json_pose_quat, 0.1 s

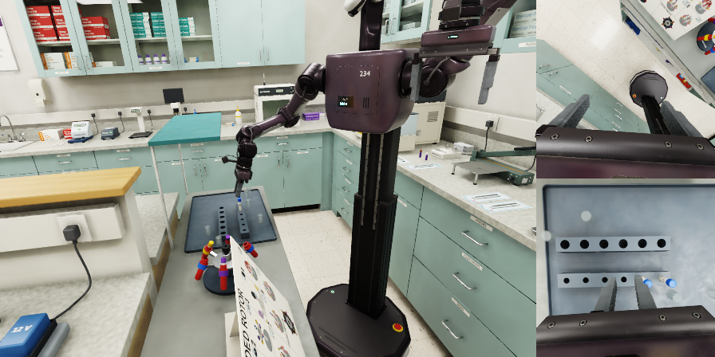R 340 -452 147, 23 -19 -95, -53 -85 4, 27. L 421 353 608, 0 0 -100, 0 -100 0, 110. Base. Camera 1098 518 684, -66 -66 -36, -70 72 -5
{"right": {"position": [0.340, -0.452, 0.147], "rotation": [0.063, 0.951, -0.267, 0.141], "gripper": 0.027}, "left": {"position": [0.421, 0.353, 0.608], "rotation": [0.001, 1.000, 0.000, -0.001], "gripper": 0.110}, "base": [0.000, 0.000, 0.000]}

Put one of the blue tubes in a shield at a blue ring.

{"right": {"position": [0.311, -0.475, 0.133], "rotation": [0.046, 0.942, -0.308, 0.128]}, "left": {"position": [0.421, 0.352, 0.609], "rotation": [0.000, 1.000, 0.000, 0.000]}}
